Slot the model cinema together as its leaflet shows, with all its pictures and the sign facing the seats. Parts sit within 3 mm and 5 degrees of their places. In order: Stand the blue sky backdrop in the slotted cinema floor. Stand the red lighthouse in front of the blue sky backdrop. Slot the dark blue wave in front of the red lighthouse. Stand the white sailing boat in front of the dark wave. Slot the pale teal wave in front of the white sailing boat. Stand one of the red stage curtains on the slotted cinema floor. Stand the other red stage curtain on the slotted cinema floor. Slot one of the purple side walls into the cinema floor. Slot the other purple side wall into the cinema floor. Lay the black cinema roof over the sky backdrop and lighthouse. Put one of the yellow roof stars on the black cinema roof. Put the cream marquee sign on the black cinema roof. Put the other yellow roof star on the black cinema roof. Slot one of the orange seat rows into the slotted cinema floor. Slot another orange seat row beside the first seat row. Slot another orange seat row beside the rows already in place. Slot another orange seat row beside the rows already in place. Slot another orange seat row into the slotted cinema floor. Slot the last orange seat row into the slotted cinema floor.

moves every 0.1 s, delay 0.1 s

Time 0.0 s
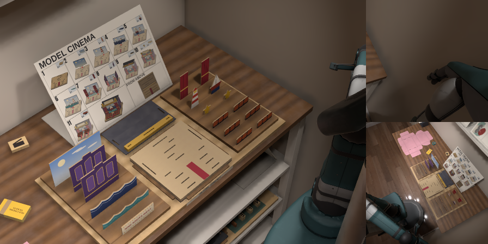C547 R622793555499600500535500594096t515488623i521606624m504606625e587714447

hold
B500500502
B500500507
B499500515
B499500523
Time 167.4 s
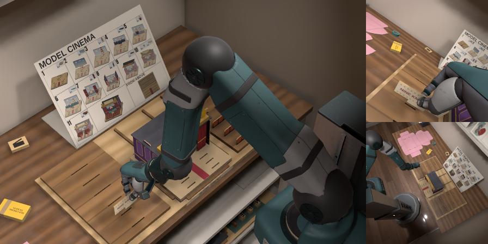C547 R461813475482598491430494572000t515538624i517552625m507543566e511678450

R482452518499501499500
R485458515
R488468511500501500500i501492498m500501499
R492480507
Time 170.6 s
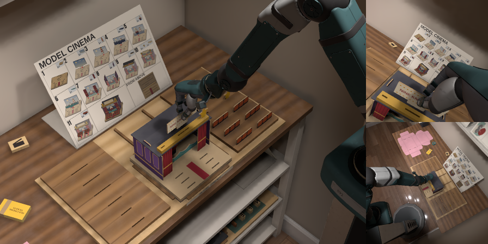C547 R497790524481598492434493575000t515538624i517552626m507544563e566665482

R501520504
R500515502
R501508501
R501504500
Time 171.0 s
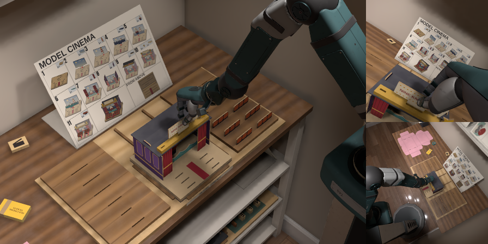C547 R497797525480598493435493576000t515538624i517552626m507544563e562670486

hold
R500501500500500500500
hold
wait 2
R500500501500501501500
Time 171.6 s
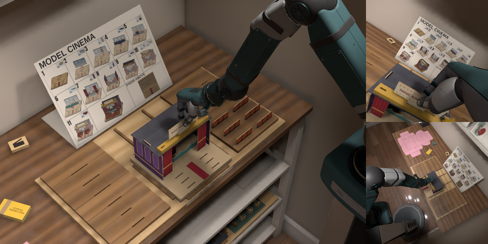C547 R497798525480598493435492576000t515538624i517552626m507544563e561671487

R500501501
R500502500500500500500
R500503500
R500503500
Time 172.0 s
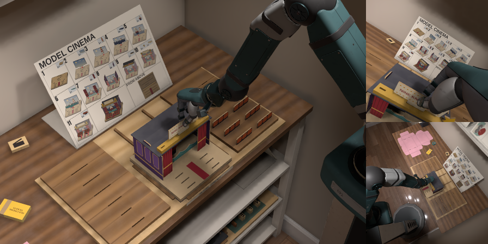C547 R497798526479598493436492576000t515538624i517552626m507544563e561671487

R500502500
R500501500
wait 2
R500501500
R500503500
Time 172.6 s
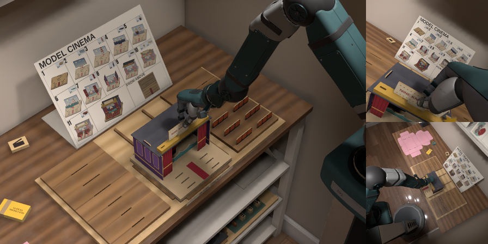C547 R497799526480598493436492576000t515538624i517552626m507544563e560672487

R500505499
R501506499
hold
R500501500
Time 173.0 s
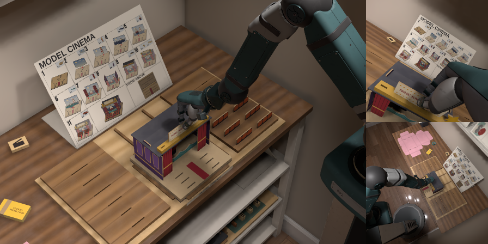C547 R497801525480598493436492576000t515538624i517552626m507544563e559673488

hold
hold
Rt501504499i501496499
Rt500499500i500499500
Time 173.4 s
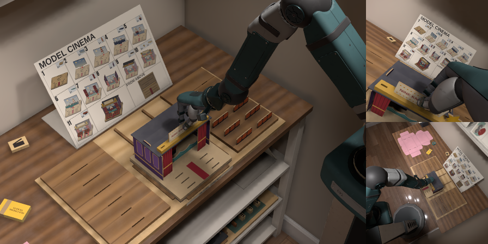C547 R497801525479598493436492576000t515538624i517552626m507544563e559673488

Rt500498500i500502500
Rt500496500i499504500
Rt500493500i498512500m500499503
Rt500492499i498515499m500500506
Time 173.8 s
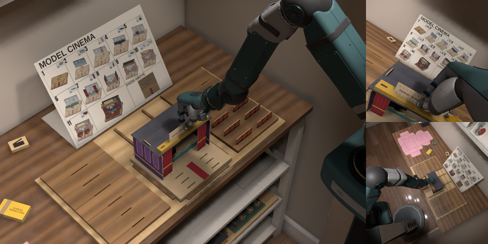C547 R497801525479598493436492576000t515535625i516552626m507544563e559673488

Rt500496500i499510499m500498507
Rt500501500i500503499m500500506
R500495500m500500505
R500487500i500498500m500500502
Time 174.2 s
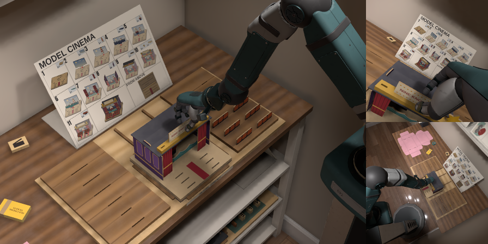C547 R497801525480598493436492576008t515530624i515564625m507543570e559673488

R501482501m500500502
R503482502m500500502
R506487510502500499500
R512493522504500497500
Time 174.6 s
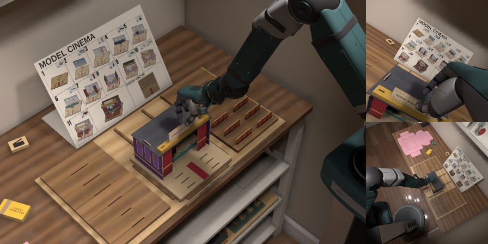C547 R498795526479598493436492576006t515532624i515562625m507543573e563669486

R518498534505500495500
R523500543507500494500
R525504548508500493500
R526511548507500493500
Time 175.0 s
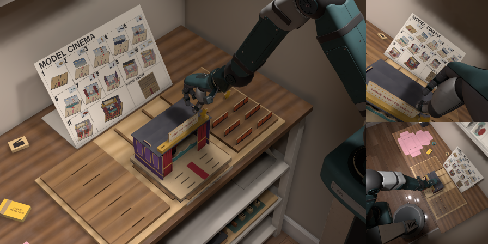C547 R504794538485599500435490576006t515532624i515562625m507543574e567669490

R525519547507499493500
R525526545507499493500
R524530544506499493500
R524531543506499493500
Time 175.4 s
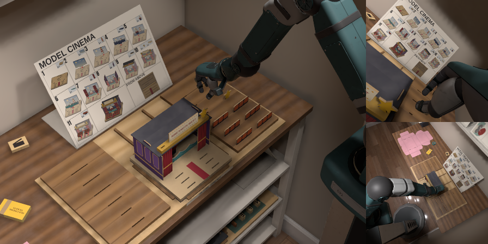C547 R514801558495599509433490574006t515532624i515562625m507543574e568675500

R524531543506499493500
R524531543506498493500
R523530543506498493500
R523530542505498493500
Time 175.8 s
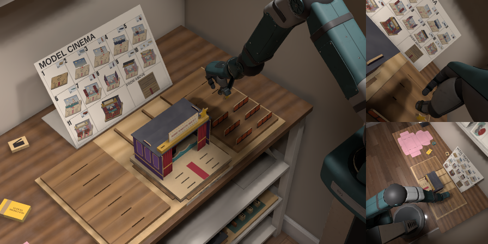C547 R525815578506598518430491571006t515532624i515562625m507543574e569691515

R520526536504498494500
R515520527504498495500
R510512517
R505505508
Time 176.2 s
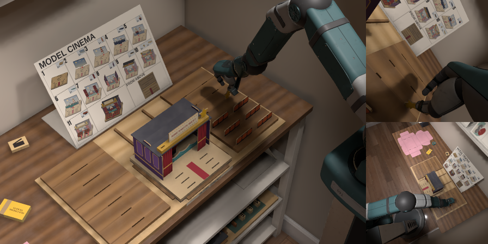C547 R532825592513596523428493569006t515532624i515562625m507543574e571701522

hold
hold
hold
R500504499500500499500
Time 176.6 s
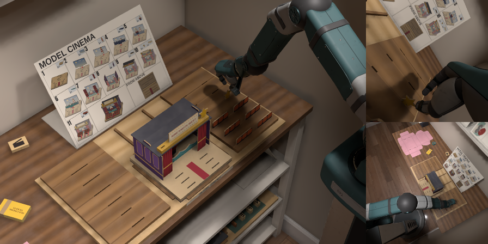C547 R533826593514596524428493569006t515532624i515562625m507543574e571701522

R500509499
R500516499
R500519500500500500500t500505500i500496500
R500517500
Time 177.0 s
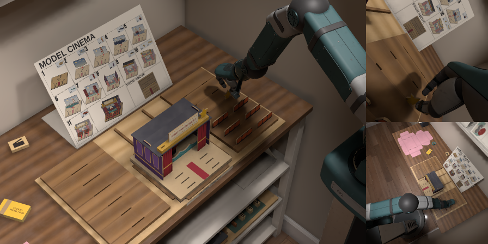C547 R533830593514596524428494569005t515532624i515562625m507543574e571704523

R500511500t500505500i500496500
R500505500t500505500i500496500
Rt500505500i500496500
Rt500505500i501495500
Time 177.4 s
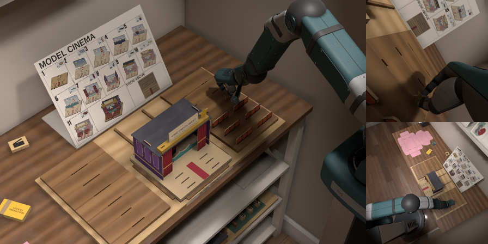C547 R533834593514596524428494569000t515539625i516556626m507543574e570708524

Rt500504500i501495500
Rt500503499i500498499
Rt501507497i501494497m500500498
R500499500t501510496i501491496m500500497
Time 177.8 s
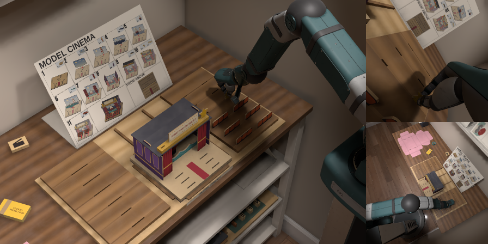C547 R533834593514596524428494569000t515540625i516555626m507543574e570708524

R500492500t501509497i501492497m500500497
R500484499m500500497
R501478499m500500497
R503475496t501507497m500500497
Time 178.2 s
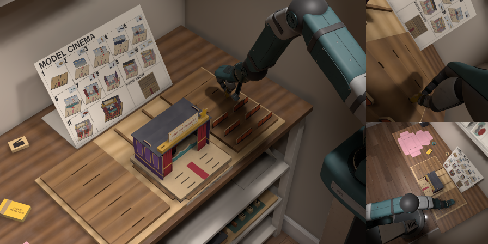C547 R533830592514596524428493569000t515541624i516555625m507543571e570706524

R507468492m500500497
R511461486m500500497
R514456483500501500500t501507498m500500497
R515455481m500500497
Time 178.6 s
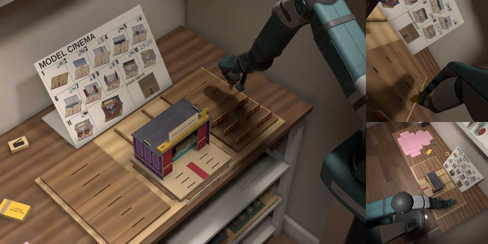C547 R536816588514596524428493569000t515541624i516555625m507544567e573693519

R515455481
R514457482m500501498
R512465486
R509475490499501500500
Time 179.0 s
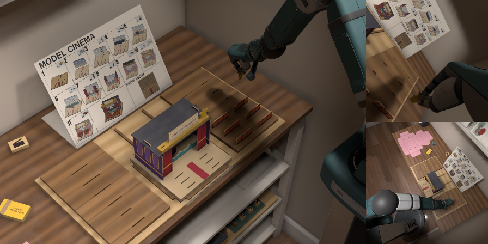C547 R542798581514596525428493569000t515541624i516554625m507544564e579676509

R504487495
hold
R500499501
hold
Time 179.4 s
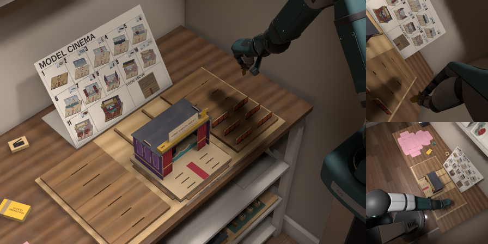C547 R544793579514596524429493570000t515541624i516554625m507545564e582671505

hold
hold
B502500500
B510500500
B521500500
